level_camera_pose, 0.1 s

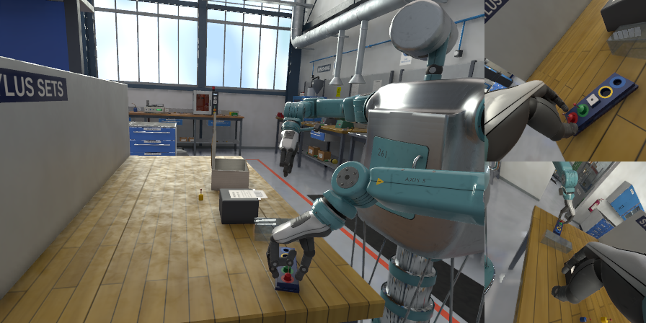R 165 228 929, 1 100 0, -40 0 -92, 18, tips 15 23 124, 15 70 126, 6 43 74. L 108 333 506, 0 100 0, 100 0 -10, 17, tips 15 -26 124, 15 -72 125, 7 -43 71. Base. Camera 365, 1 21 98, 100 -5 0
R541557482501600500460500408018t500500500i500500500m500500500 L527583376500600500600500490017t500500500i500500500m500500500 B500500500

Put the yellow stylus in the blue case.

R537558483501600500453500412018 L527578376500600500600500490015i500504500m499500502
